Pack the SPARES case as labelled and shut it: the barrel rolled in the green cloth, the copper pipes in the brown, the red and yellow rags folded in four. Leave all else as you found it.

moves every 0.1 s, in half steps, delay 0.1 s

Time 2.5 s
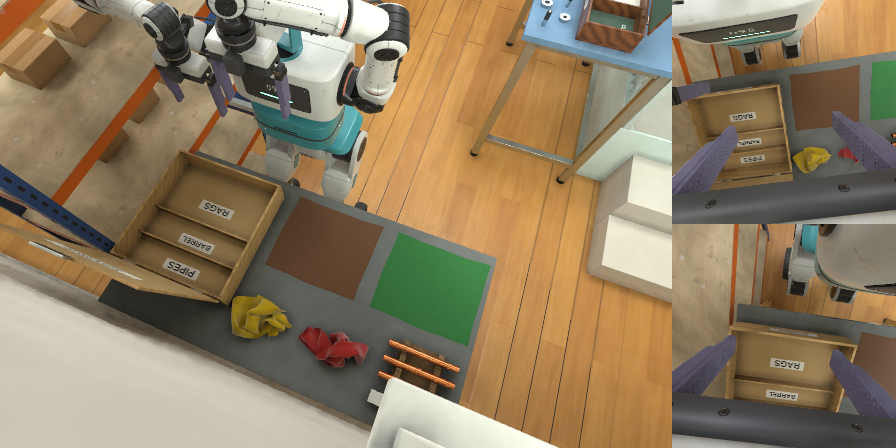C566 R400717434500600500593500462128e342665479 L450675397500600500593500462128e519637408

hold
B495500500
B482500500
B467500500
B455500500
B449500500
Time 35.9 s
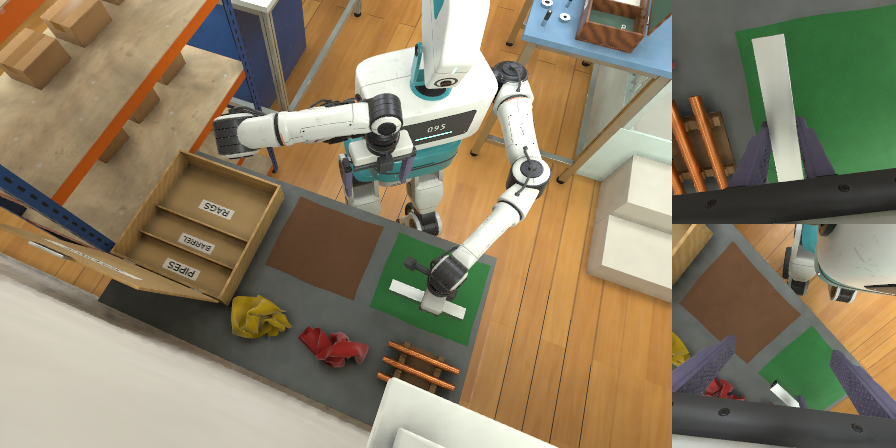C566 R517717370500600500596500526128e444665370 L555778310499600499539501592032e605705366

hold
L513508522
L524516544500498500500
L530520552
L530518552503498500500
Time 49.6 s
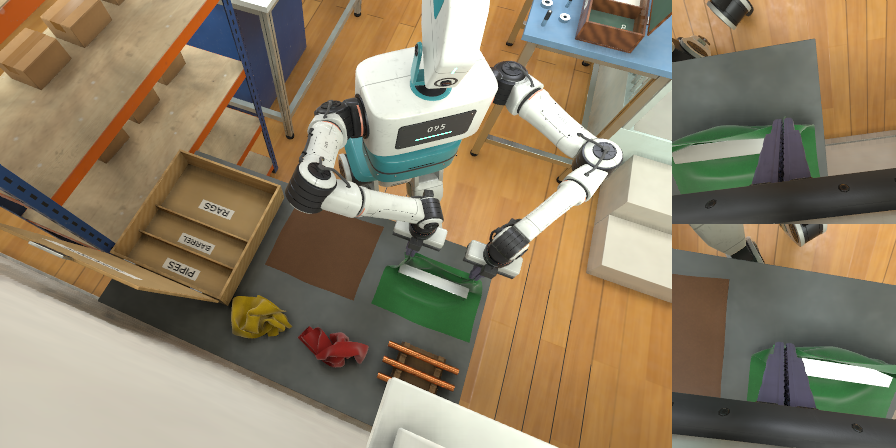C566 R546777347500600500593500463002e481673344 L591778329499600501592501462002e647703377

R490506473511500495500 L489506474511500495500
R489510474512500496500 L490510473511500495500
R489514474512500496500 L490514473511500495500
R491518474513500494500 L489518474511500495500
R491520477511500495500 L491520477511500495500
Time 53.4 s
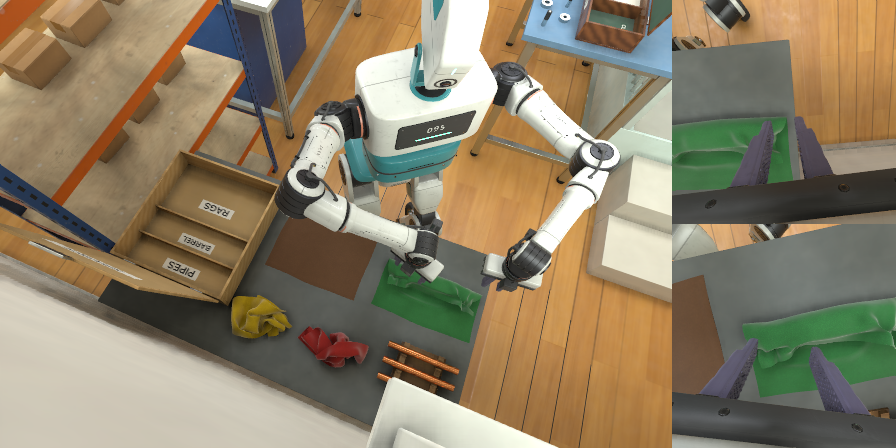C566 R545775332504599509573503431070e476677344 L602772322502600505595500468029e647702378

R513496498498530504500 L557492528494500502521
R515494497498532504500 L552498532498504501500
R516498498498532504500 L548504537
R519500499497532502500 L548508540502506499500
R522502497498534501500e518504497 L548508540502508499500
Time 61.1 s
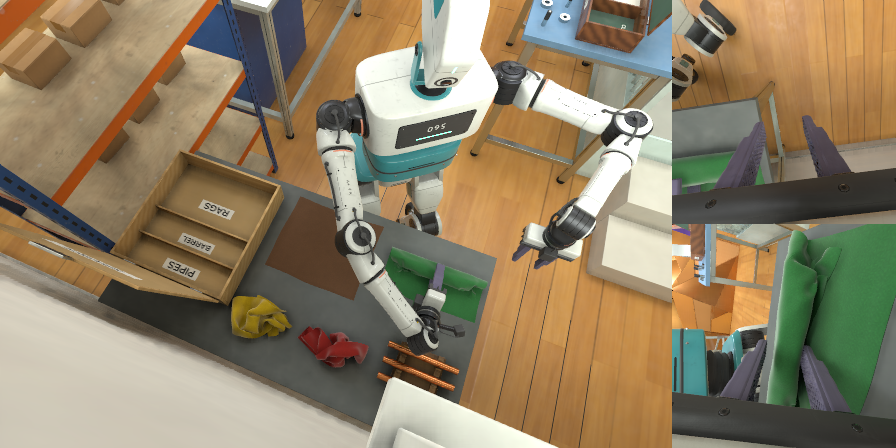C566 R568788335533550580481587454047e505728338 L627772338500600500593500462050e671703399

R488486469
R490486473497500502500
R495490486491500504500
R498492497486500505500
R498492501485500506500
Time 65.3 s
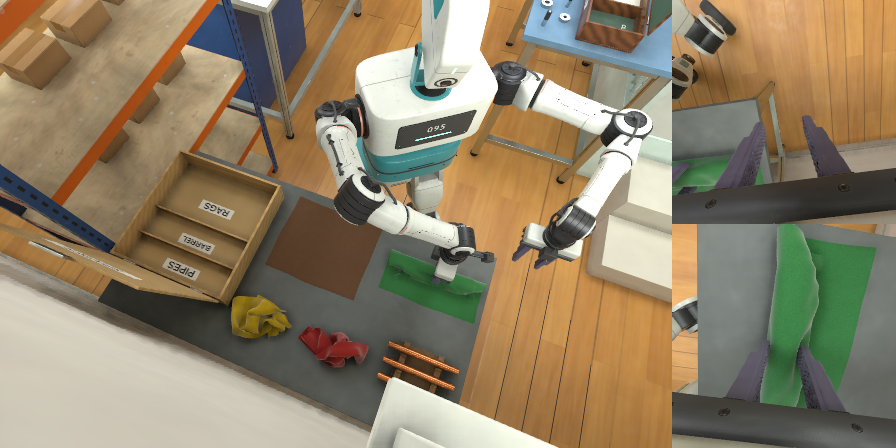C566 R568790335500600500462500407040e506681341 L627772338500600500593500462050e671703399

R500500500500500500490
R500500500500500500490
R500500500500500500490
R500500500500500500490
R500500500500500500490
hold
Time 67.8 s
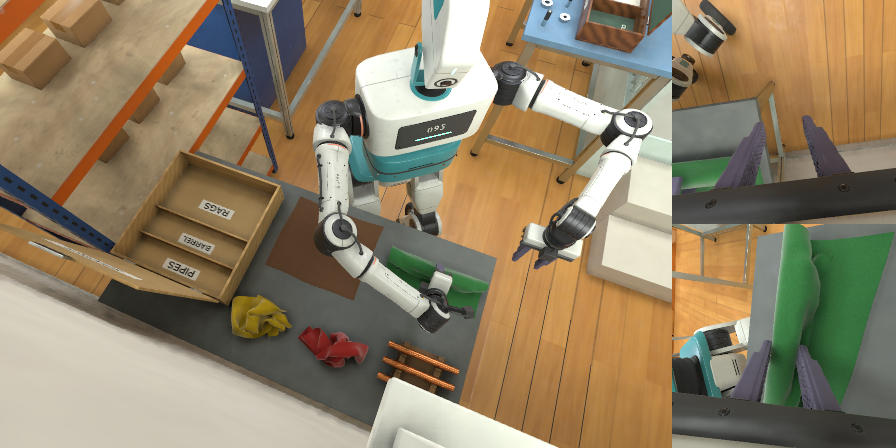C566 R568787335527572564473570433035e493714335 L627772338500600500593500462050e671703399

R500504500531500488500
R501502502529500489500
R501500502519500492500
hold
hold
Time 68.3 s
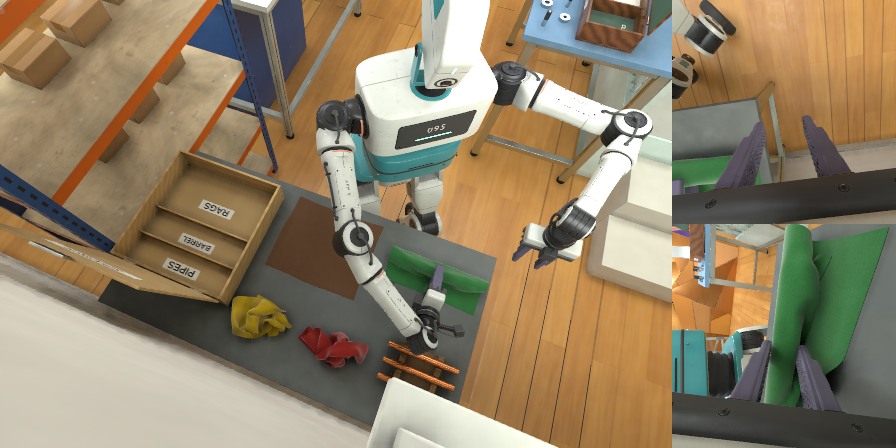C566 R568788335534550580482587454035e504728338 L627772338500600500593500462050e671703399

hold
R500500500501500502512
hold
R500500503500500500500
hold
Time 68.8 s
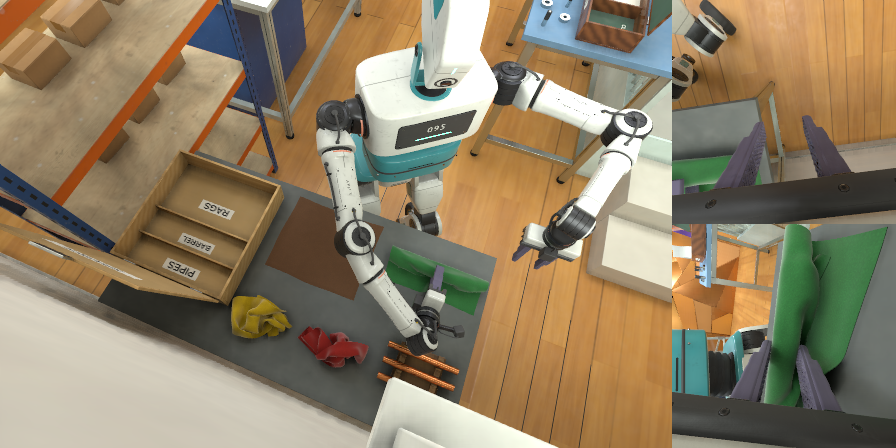C566 R568788335533550580481587454037e504728338 L627772338500600500593500462050e671703399

hold
hold
R499500498
R495496486
R490490475
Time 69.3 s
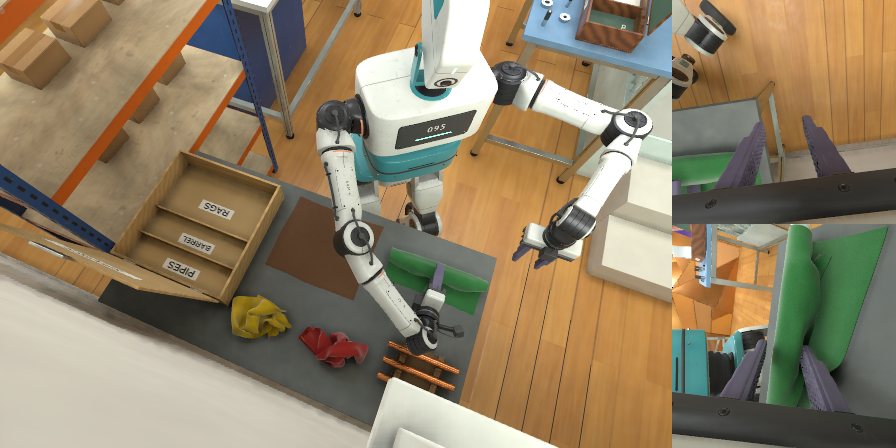C566 R568788335533550580481587454047e504728338 L627772338500600500593500462050e671703399

R488486469
R489486471498500501500
R494488482493498505500
R499490496486498508500
R498492501481500508500
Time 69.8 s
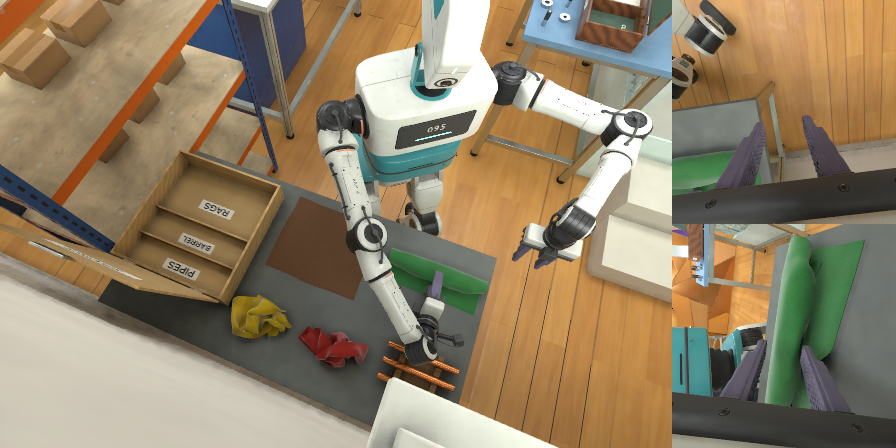C566 R565785328532553578480585451047e511728339 L627772338500600500593500462050e671703399

R500492503480500509500
R502490503475500510500
R502488503471500511517e453430492
R499488506469500512500
R502490506469500512500
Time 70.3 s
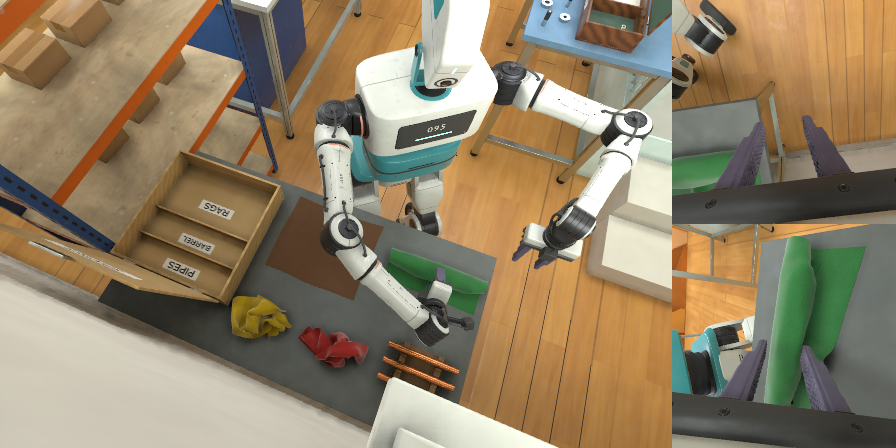C566 R565782329525573564472568433050e496712335 L627772338500600500593500462050e671703399

R502494506468500513500
R502496506468500513500
R503496508469500512500
R505498507469500512500
R503502508469500512500
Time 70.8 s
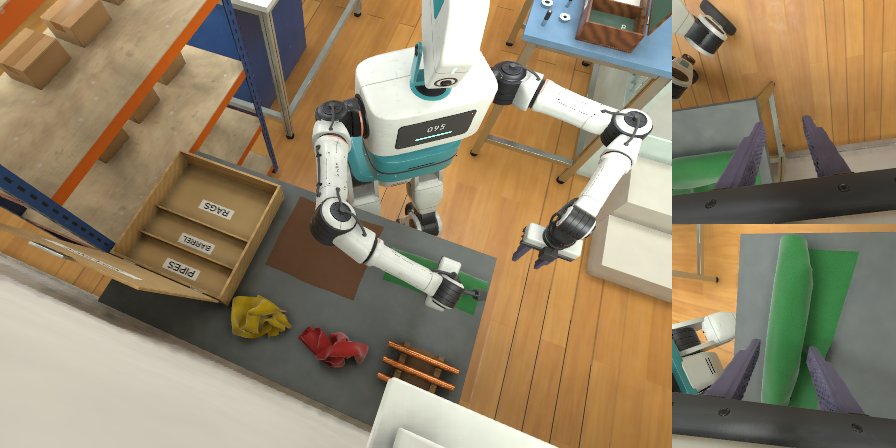C566 R566781331515591539465541416064e492696336 L627772338500600500593500462050e671703399

R504502509469500512500
R503504508468500513500
R503506508468500513500
R504506509469500512500
R504506509474498511500
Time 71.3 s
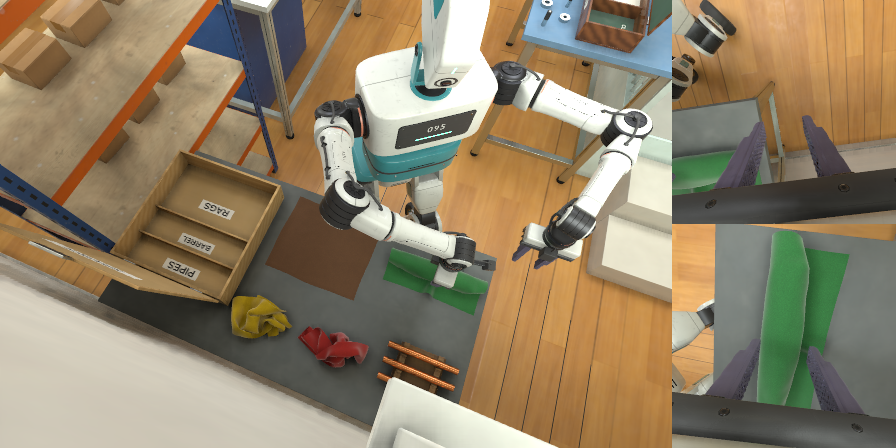C566 R567782334503600509462510408064e498682340 L627772338500600500593500462050e671703399

hold
R500500500496500501500
hold
hold
R501510504502500499506
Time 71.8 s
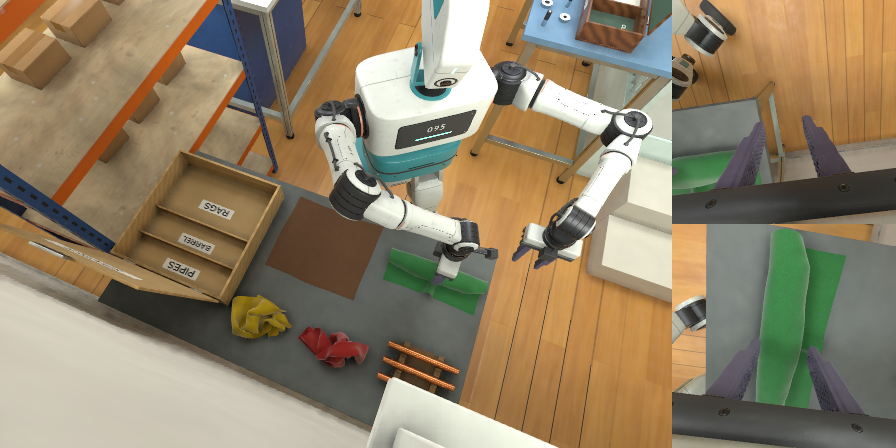C566 R567782334499600500462499407064e503677342 L627772338500600500593500462050e671703399

R503518508e507504500
R502522506
R501522502
R500524500
R500522500
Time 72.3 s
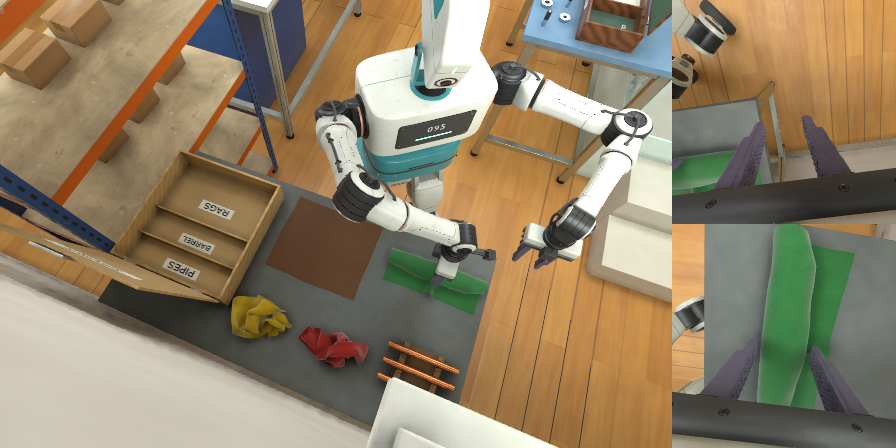C566 R568787335500600500462500407070e505679342 L627772338500600500593500462050e671703399

R500512500
hold
R500500500
R500500500502500499460
R500500500500500500460
R500500500500500500460
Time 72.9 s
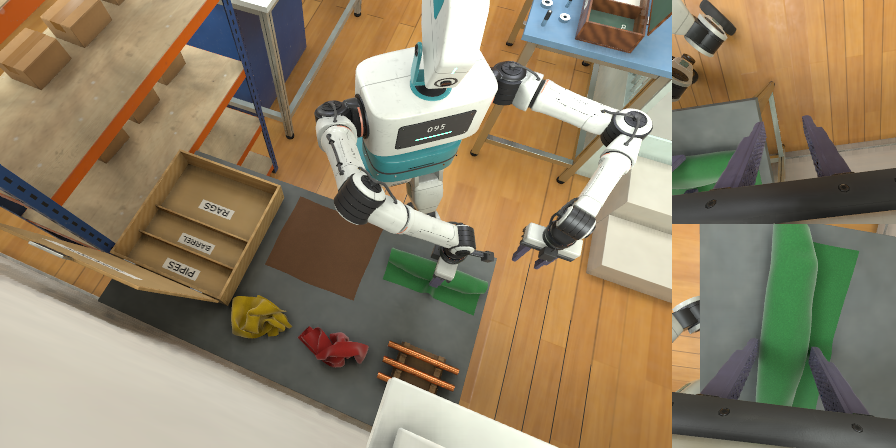C566 R568790335500600501462501407070e505681341 L627772338500600500593500462050e671703399

R501500502500500500490
R500500500500500500490
R500500500500500500490
R500500500500500500490
R500500500500500500490
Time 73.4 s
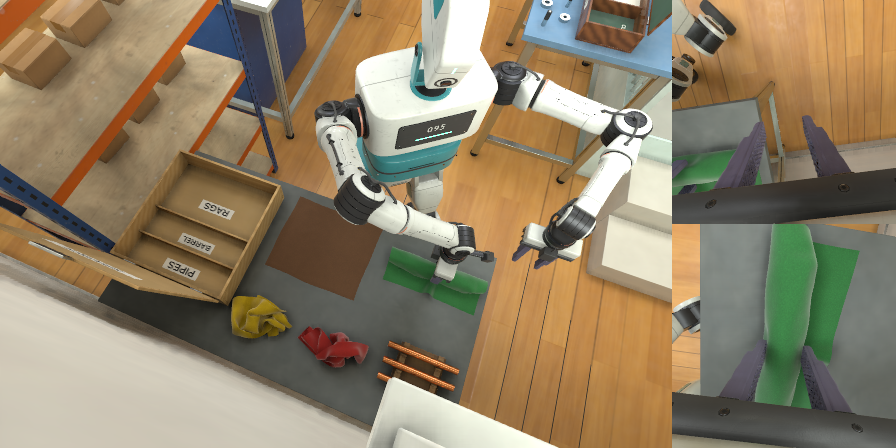C566 R568790335500600501462500407047e506681341 L627772338500600500593500462050e671703399

R500500500500500500490
hold
hold
R500500500500500500490
R500500500500500500490
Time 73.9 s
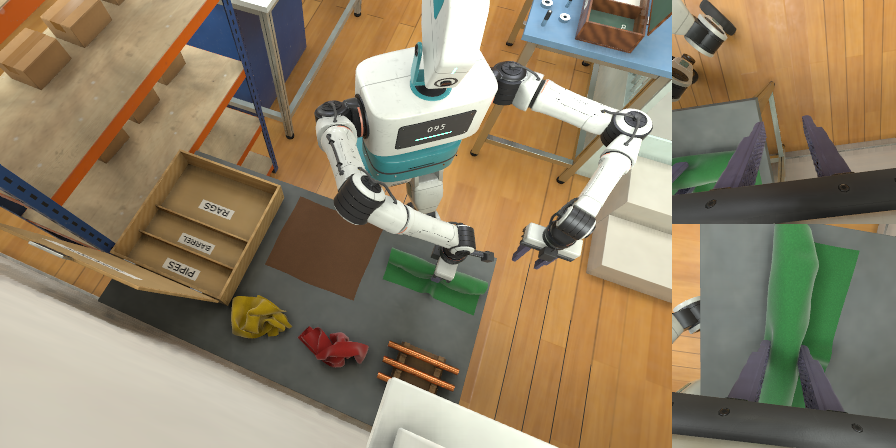C566 R568790335500600501462500407038e506681341 L627772338500600500593500462050e671703399

R500500500500500500490
R500500500500500500490
R500500500500500500490
R500500500500500500490
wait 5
R499496498513500494500
R499494496526500489500
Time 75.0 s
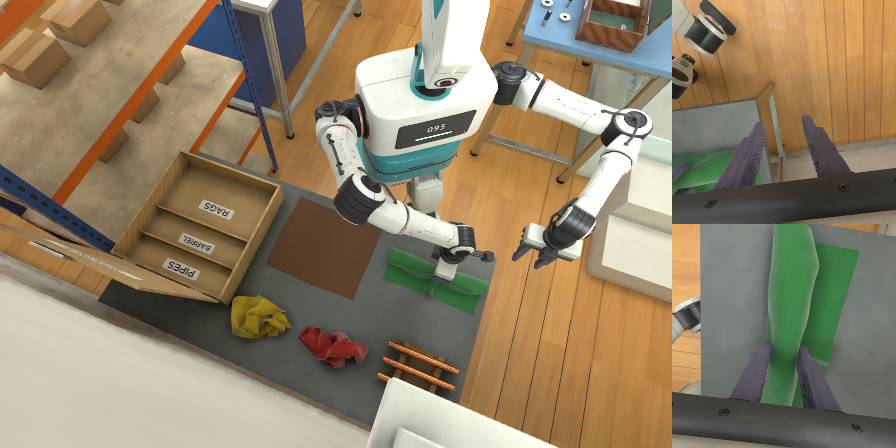C566 R568790336500600502462502407034e506681341 L627772338500600500593500462050e671703399

R498494497531500488500
R500492500531500488500
R503492500531500488500
R500492500532500487500
R499492498532500487500
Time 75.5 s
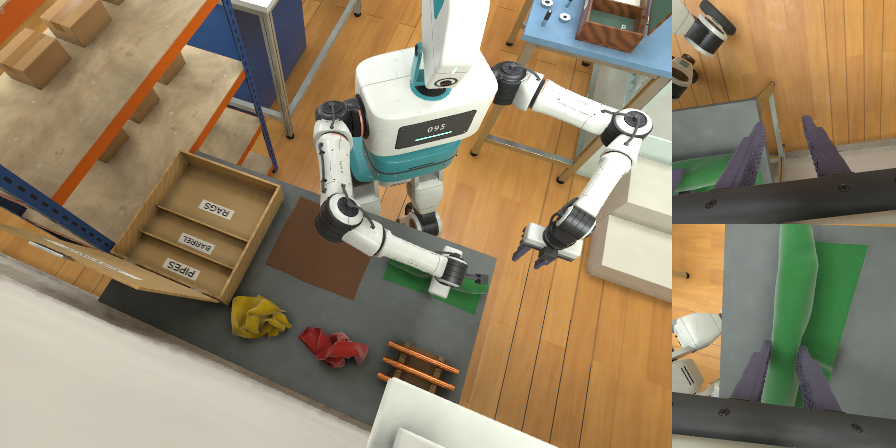C566 R568788335512594531464533413034e495693336 L627772338500600500593500462050e671703399

R500492500530502486500
R500496500531502488500
R500498500531500488500
R500500500531500488500
R500500500531500488500
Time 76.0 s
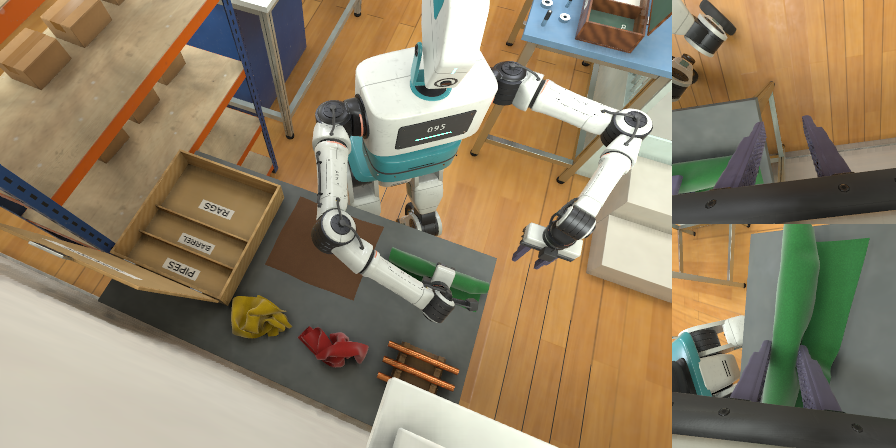C566 R568787335524579557470562427034e492707335 L627772338500600500593500462050e671703399

R501500502531500488500
R501502502531500488500
R500502500531500488500
R500502500531500488500
R501500502519500492500
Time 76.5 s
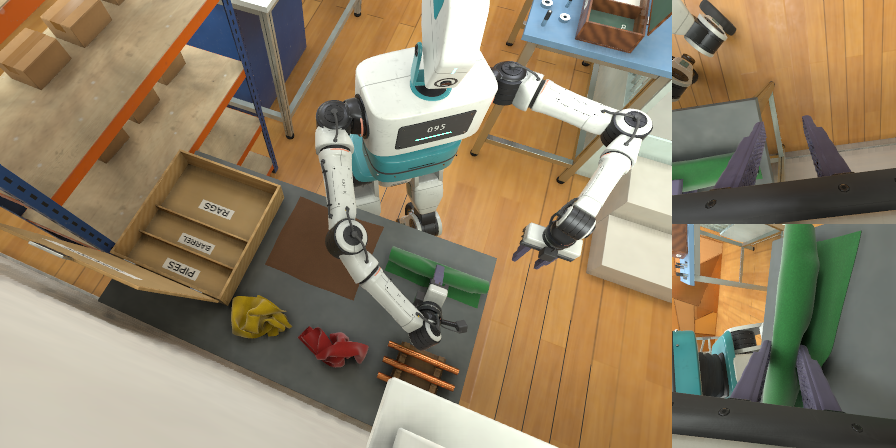C566 R568788335532555577479584449035e499723336 L627772338500600500593500462050e671703399

R501500502
hold
hold
R500500500501500502512
hold
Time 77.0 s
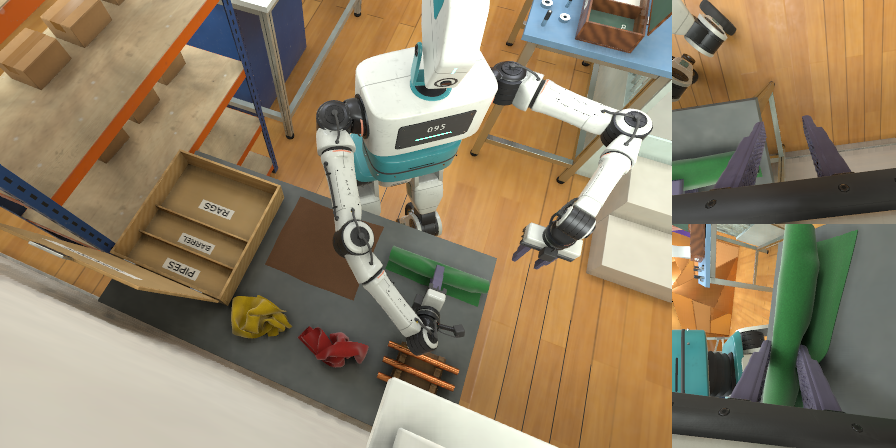C566 R568788335533550580481586453035e503727338 L627772338500600500593500462050e671703399

hold
hold
hold
hold
R499500498
R494496487
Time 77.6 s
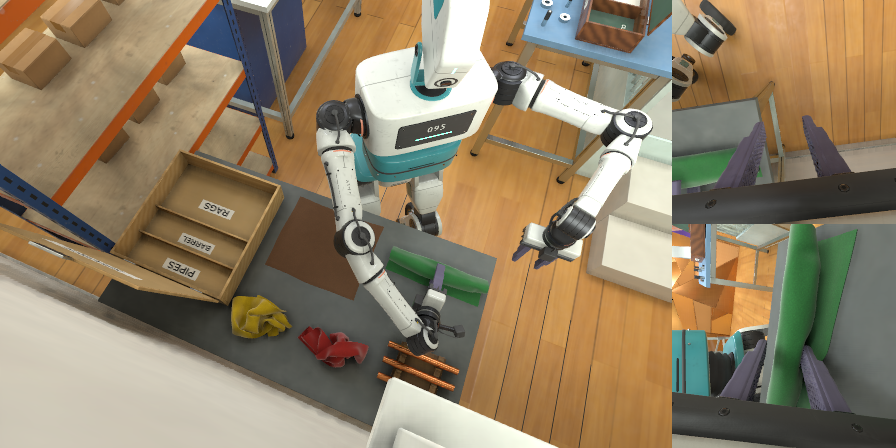C566 R568788335533550580481587454047e504727338 L627772338500600500593500462050e671703399

R490492475
R488486469
R489484471
R494488482492498503500
R498492497485498506500
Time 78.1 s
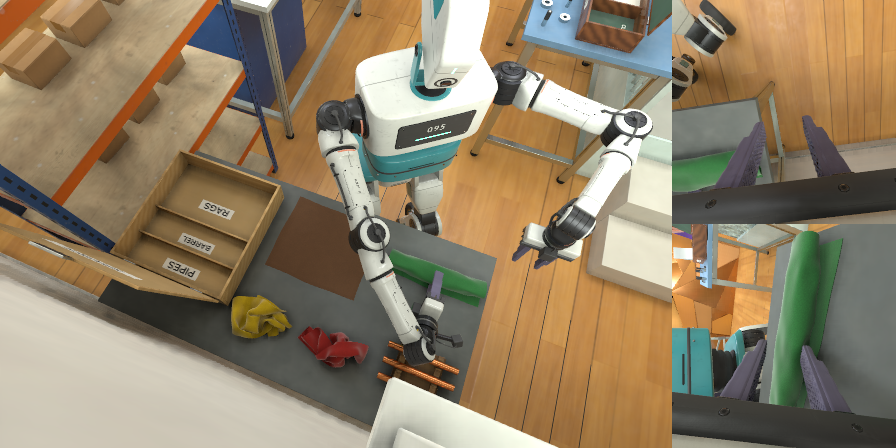C566 R565785328533551580480586453047e513729340 L627772338500600500593500462050e671703399

R497490502481500508500
R500490503480500509500
R502490503474500511500
R503490505469500512517e454428491 Le500498500
R502488506466500512500
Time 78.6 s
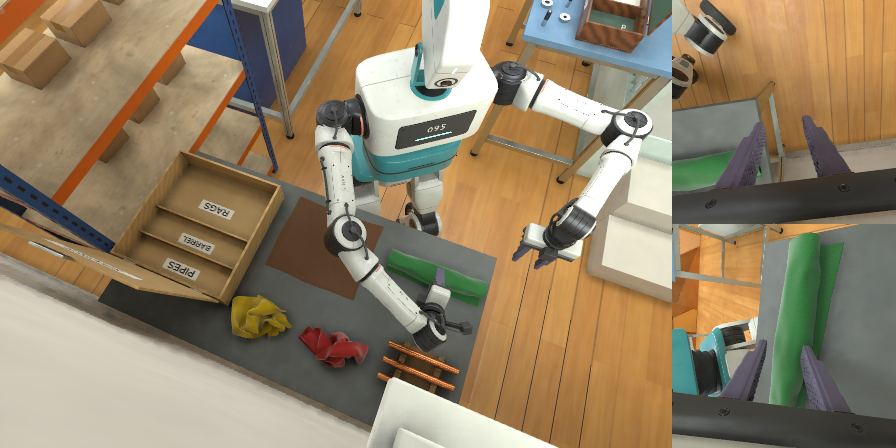C566 R565782329527569567473572436047e498716335 L627772338500600500593500462050e671703399

R502490506468500510500
R502494506469500512500
R502496506469500512500
R503498508469500512500
R503500508468500513500
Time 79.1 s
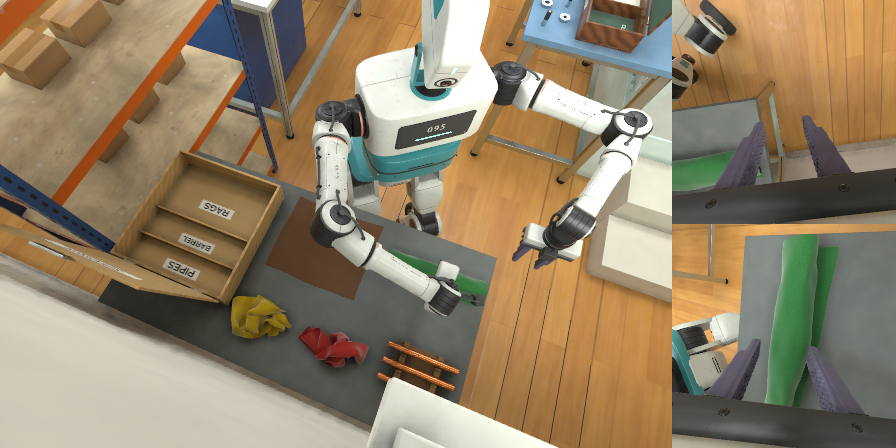C566 R566781331517589543467546418064e492698335 L627772338500600500593500462050e671703399

R504502509468500513500
R504502509469500512500
R504504509469500512500
R504506509468500513500
R503508510468500513500
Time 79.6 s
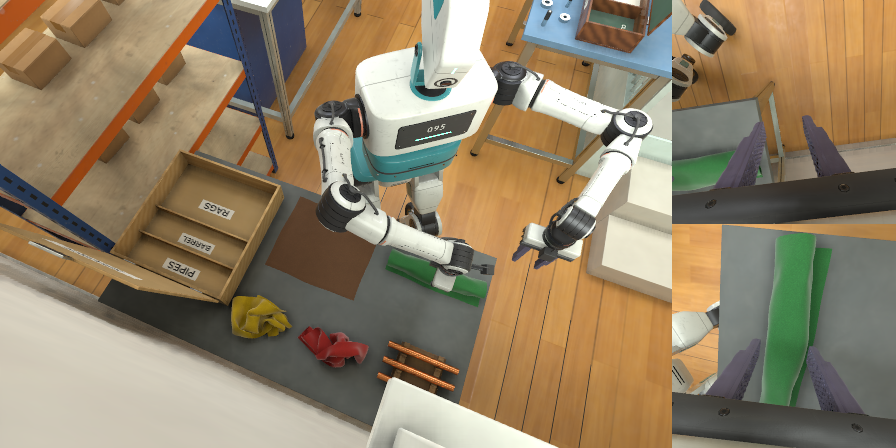C566 R567781333506599514462515409064e496684339 L627772338500600500593500462050e671703399

R503504508477500509500
R502502503489498505500
hold
R500500500
hold
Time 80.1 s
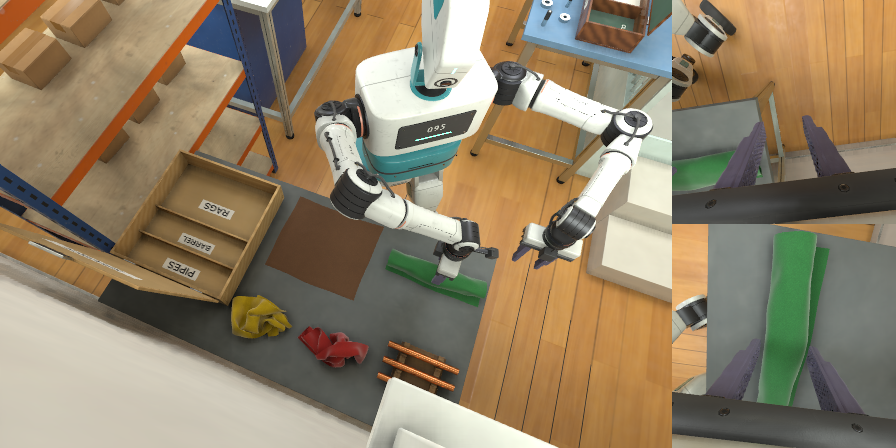C566 R568782335499600500463500407064e504677343 L627772338500600500593500462050e671703399

R501504502502502499510
R501514502
R498520501500502497500
R498522501e506504498
R500522500
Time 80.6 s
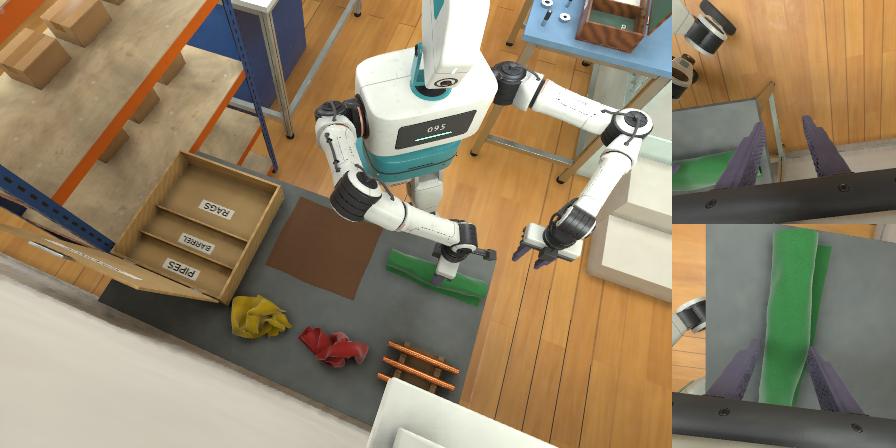C566 R568785335501600501461501408067e504678342 L627772338500600500593500462050e671703399

R500522500
R500516500
hold
R500502500
R500500500500500500460
R500500500500500500460
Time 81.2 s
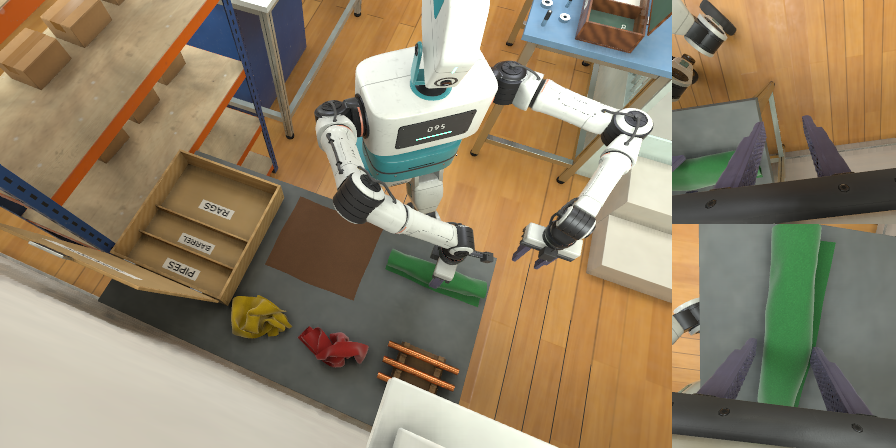C566 R568790335501600501461501408074e505680342 L627772338500600500593500462050e671703399

R500500500500500500460
hold
R500500500500500500460
R500500500500500500460
R500500500500500500490
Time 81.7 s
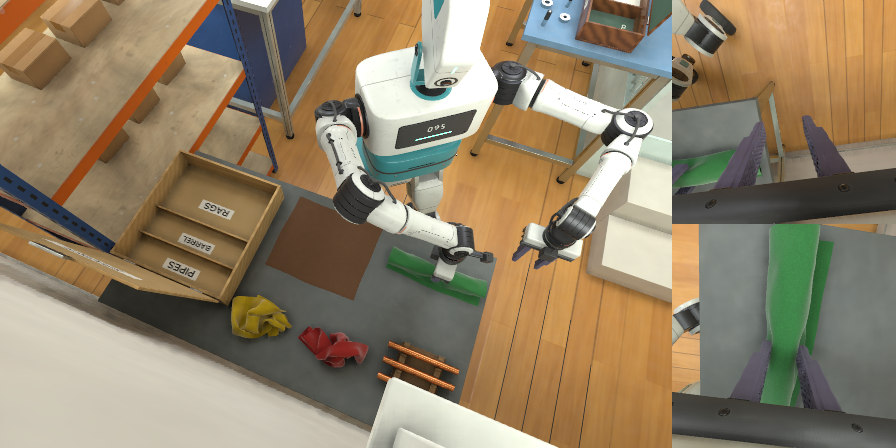C566 R568790335501600501461501408035e505680342 L627772338500600500593500462050e671703399

R500500500500500500490
R500500500500500500490
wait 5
R502496499512498496500
R502494499526498491500
R499494498532498487500
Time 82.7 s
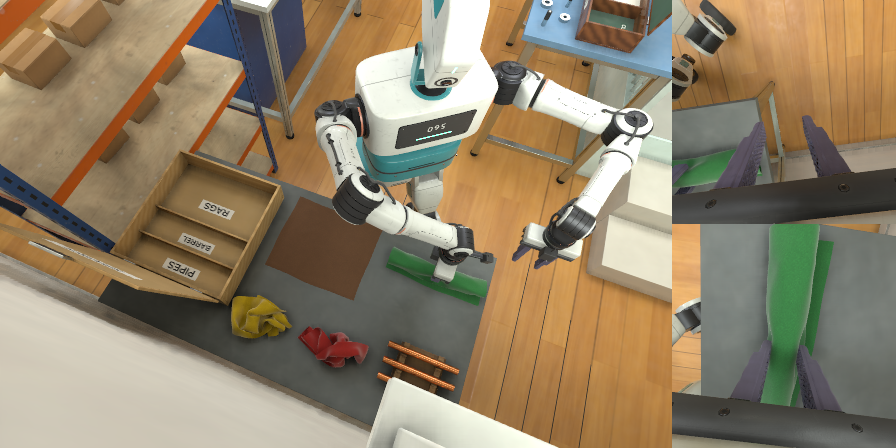C566 R568789335502600504462504408034e504681341 L627772338500600500593500462050e671703399

R500492500532500487500
R501490502531500488500
R500492500531500488500
R500494500531500488500
R500492500531500488500
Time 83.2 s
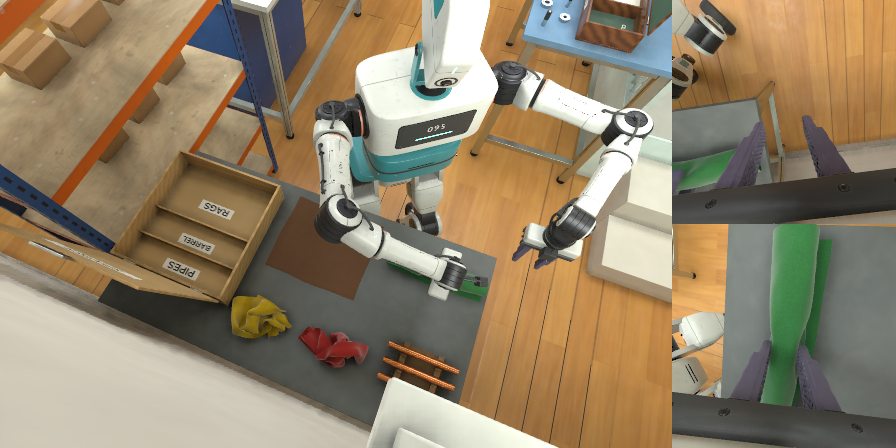C566 R568788335513593534465536414035e494695336 L627772338500600500593500462050e671703399

R500494500531500488500
R501498502532500487500
R501500502532500487500
R501500502531500488500
R501500502531500488500
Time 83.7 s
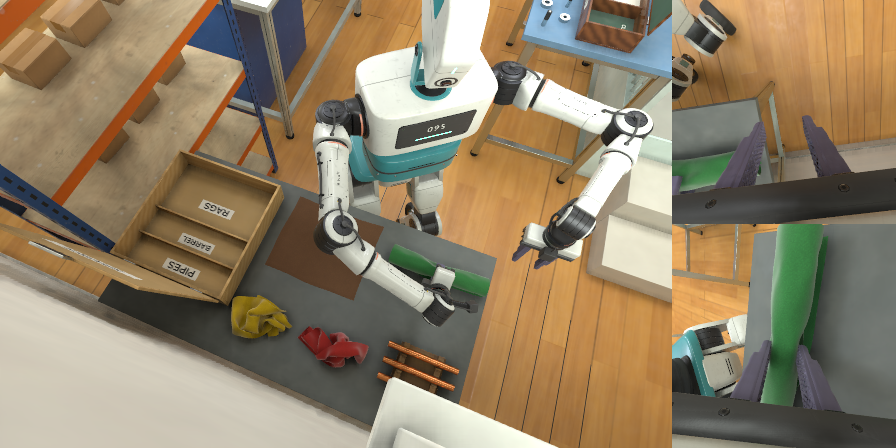C566 R568787335524576560472565429035e493710335 L627772338500600500593500462050e671703399

R500502500531502488500
R500502500532500490500
R501502502529500489500
R502500503517500493500
R501498502506500498500
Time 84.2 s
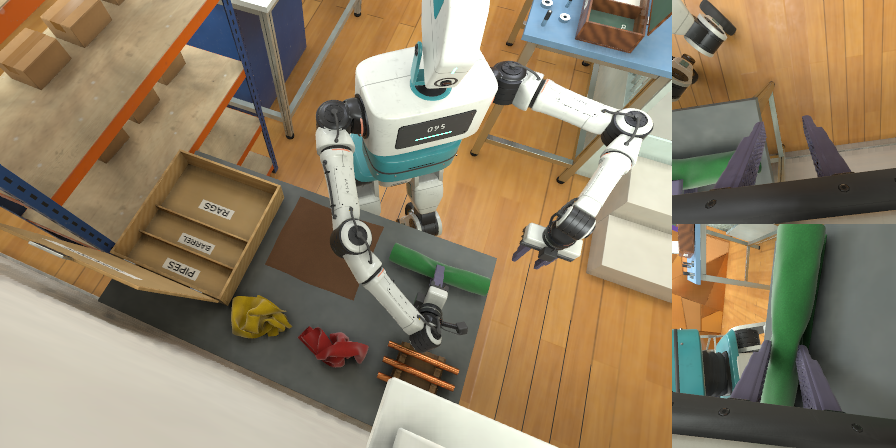C566 R568788335532553579480585451035e503725337 L627772338500600500593500462050e671703399

R500498500
hold
hold
hold
R500500500502500499512
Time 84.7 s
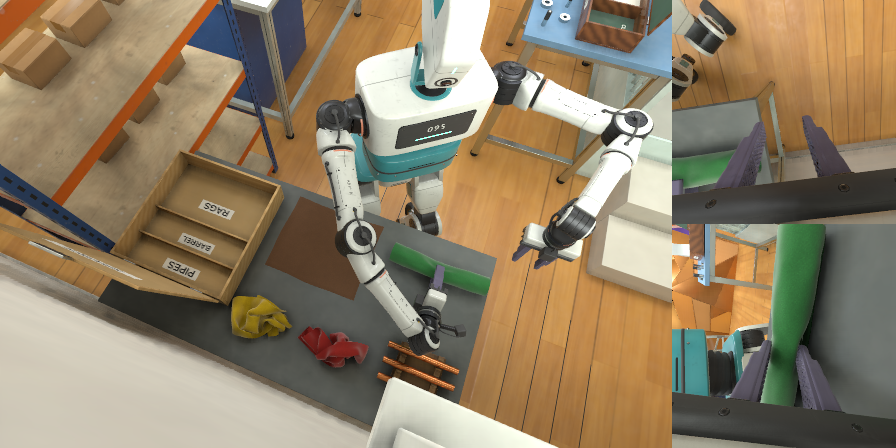C566 R568788335532551580481586453035e505727338 L627772338500600500593500462050e671703399

hold
R500498500500500500500
R498498501
hold
hold
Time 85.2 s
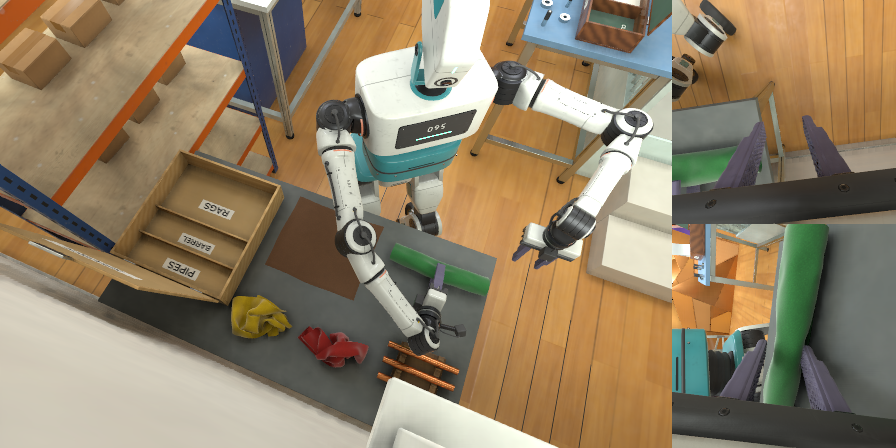C566 R568787335532550580481586453047e505727338 L627772338500600500593500462050e671703399

hold
hold
R499498496
R494494485
R490490475
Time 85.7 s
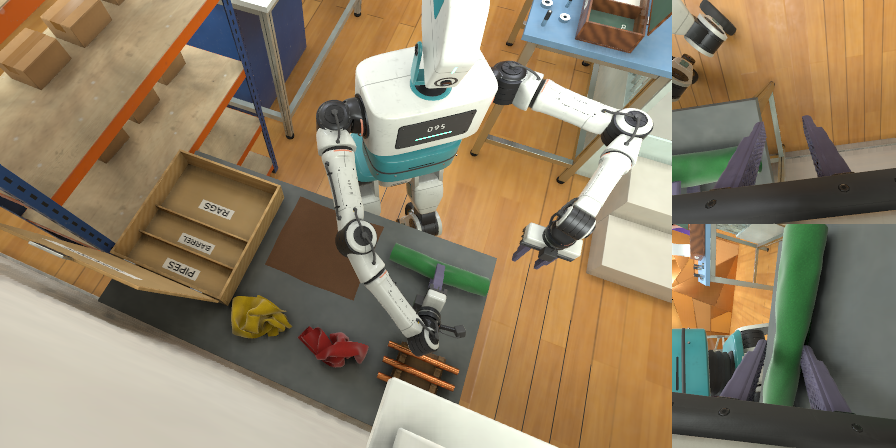C566 R568787334532550580481586453047e505727338 L627772338500600500593500462050e671703399

R489488471
R491486474
R494490482495500503500e517496503
R498494494489500505500e447466477
R498492501486500505500
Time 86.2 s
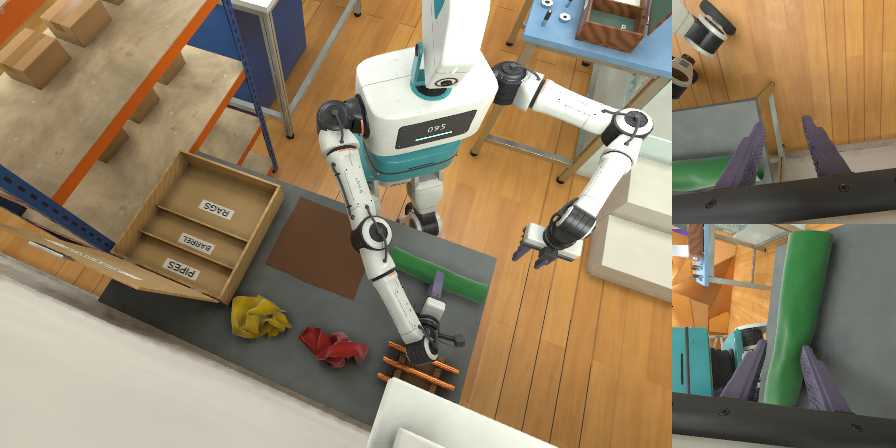C566 R566785328532553579479585451047e514729340 L627772338500600500593500462050e671703399

R500492503485500503500
R501492504482500506500
R501490504477502509500
R501488504471502511517 L500500500
R502490503468500513500
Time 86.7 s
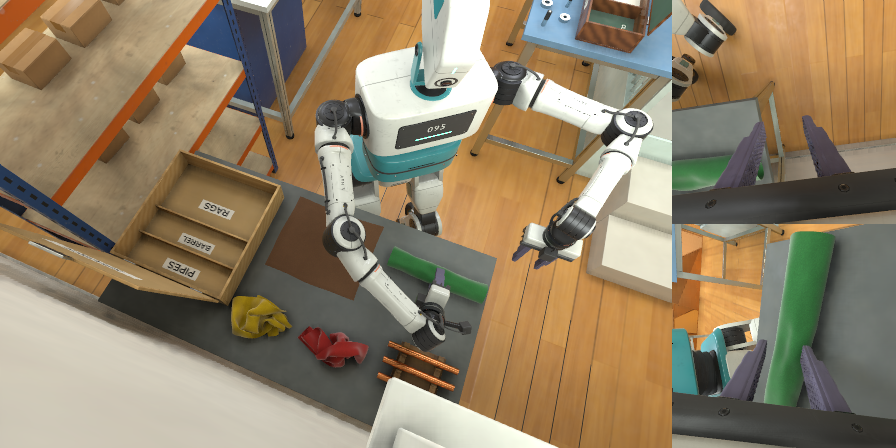C566 R565782329528568568474573437047e498716335 L627772338500600500593500462050e671703399

R503492505468500513500
R502494506469500512500
R500494507468500510500
R502498506469500512500
R503500508469500512500
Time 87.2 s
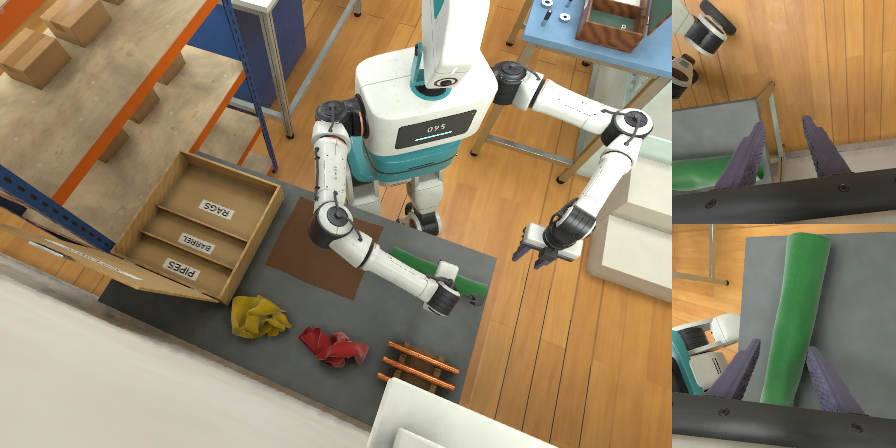C566 R566780331518588543467547418064e490700335 L627772338500600500593500462050e671703399

R504502509469500512500
R504502509468500513500
R503504508468500513500
R501506509469500512500
R503508510469500512500
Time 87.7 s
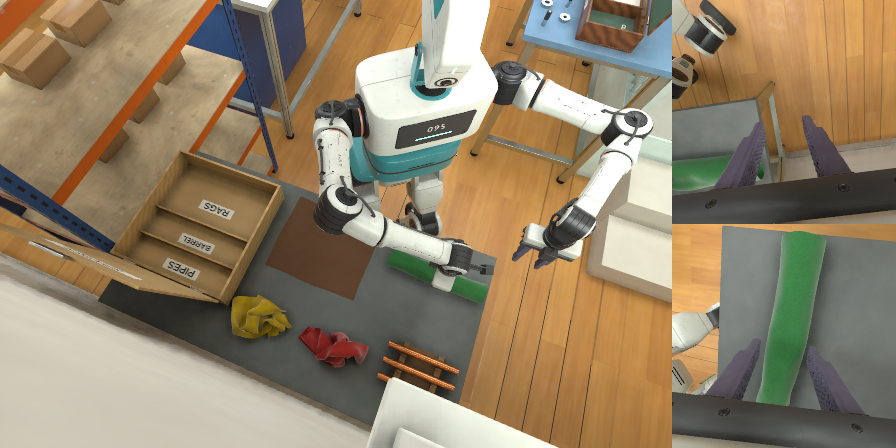C566 R567781333507599515462516409064e494686338 L627772338500600500593500462050e671703399

R503506508475500510500
R502502503487500506500
hold
hold
hold
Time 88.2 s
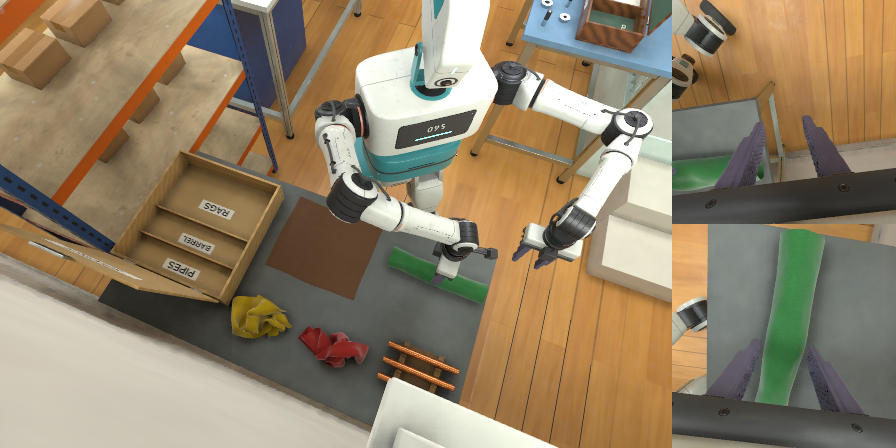C566 R567782334500600500462500408064e502679341 L627772338500600500593500462050e671703399

R500510503500504500510
R500522503500506500500
R501528502
R502528499
R500528500
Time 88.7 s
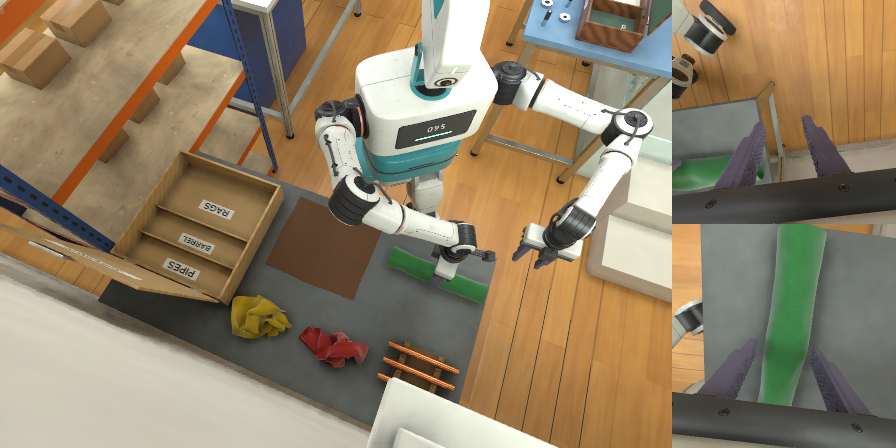C566 R568787335500600500459500409074e503681341 L627772338500600500593500462050e671703399

R500528500
R500528500
R500526500
R500516500
hold
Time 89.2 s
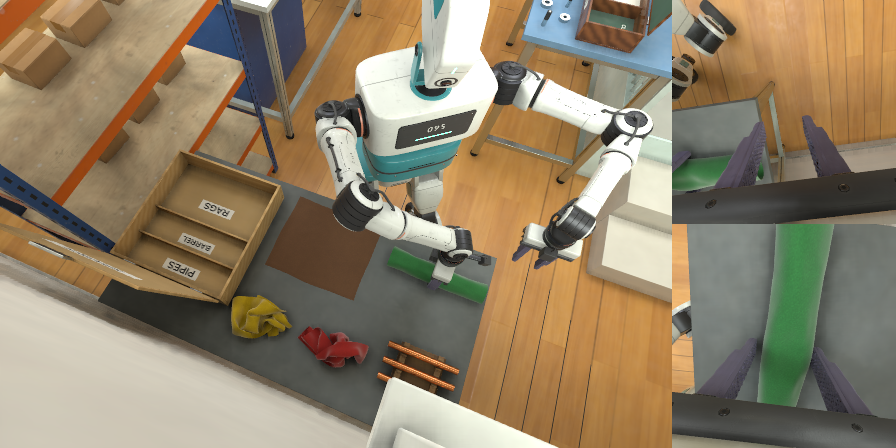C566 R567794335500600500459500409074e505685340 L627772338500600500593500462050e671703399

hold
R500500500500500500460
R500500500500500500460
R500500500500500500460
hold
R500500500500500500460
R501500502500500500490
